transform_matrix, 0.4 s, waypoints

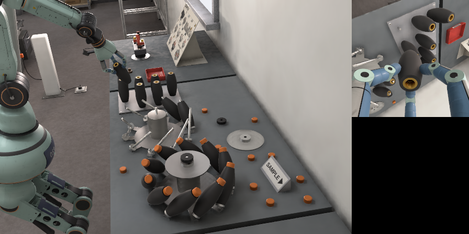R 369 148 257, 33 37 -87, 62 61 49, 37, tips 0 -27 147, 22 13 146, -23 13 147. Base. Camera 542 -1419 895, 3 86 -51, 99 -8 -7
matrix: -0.714 0.621 0.325 0.369 0.700 0.612 0.368 0.148 0.029 0.490 -0.871 0.257; gripper: 0.037; thumb: 0.000 -0.027 0.147; index: 0.022 0.013 0.146; middle: -0.023 0.013 0.147
base: 0.000 0.000 0.000

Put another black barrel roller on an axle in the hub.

matrix: -0.566 0.650 0.508 0.328 0.817 0.361 0.449 -0.005 0.108 0.669 -0.735 0.219; gripper: 0.021; thumb: 0.000 -0.017 0.143; index: 0.012 0.007 0.142; middle: -0.010 0.003 0.141
